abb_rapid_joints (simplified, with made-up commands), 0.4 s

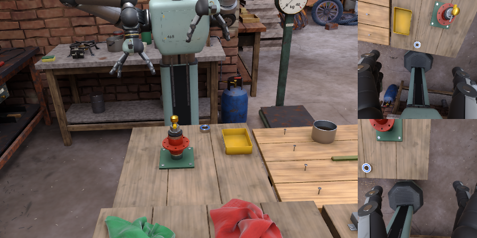R joints 139 54 -115 137 -78 14 -99, 438 -237 1076, 28 1 -96, 0 -100 -1, 126, tips 0 -76 145, 23 103 129, 0 74 147, -23 103 129. L joints 146 -1 -134 70 -77 66 -124, 557 60 1239, 0 0 -100, 0 -100 0, 126, tips 0 76 145, 23 -74 147, 0 -74 147, -23 -74 147. Torso joints 711. Base. Camera 1767 -163 1544, -88 7 -47, 10 99 -5
T_ROB_R: MoveAbsJ [138.9,53.9,-114.5,137.1,-77.6,14.3,-99.3], v10, fine, tool0;
T_ROB_R: g_MoveTo 126.1;
T_ROB_R: Set_thumb [0.0,-75.5,145.0];
T_ROB_R: Set_index [23.0,102.6,129.1];
T_ROB_R: Set_middle [0.0,73.6,146.7];
T_ROB_R: Set_ring [-23.0,102.6,129.1];
T_ROB_L: MoveAbsJ [146.1,-1.4,-133.8,70.0,-76.6,66.4,-124.1], v10, fine, tool0;
T_ROB_L: g_MoveTo 126.1;
T_ROB_L: Set_thumb [0.0,75.7,144.9];
T_ROB_L: Set_index [23.0,-74.1,146.5];
T_ROB_L: Set_middle [0.0,-74.1,146.5];
T_ROB_L: Set_ring [-23.0,-74.1,146.5];
Set_torso [710.6];
Set_base [0.0,0.0,0.0];

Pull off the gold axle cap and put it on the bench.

T_ROB_R: MoveAbsJ [139.2,53.7,-114.2,137.7,-77.7,14.6,-98.5], v300, fine, tool0;
T_ROB_R: Set_thumb [0.0,-75.3,145.1];
T_ROB_R: Set_index [23.0,102.0,129.6];
T_ROB_R: Set_ring [-23.0,102.0,129.6];
T_ROB_L: MoveAbsJ [146.5,-0.5,-133.1,71.1,-76.8,65.7,-123.8], v400, fine, tool0;
Set_base [77.6,-63.1,-4.0];
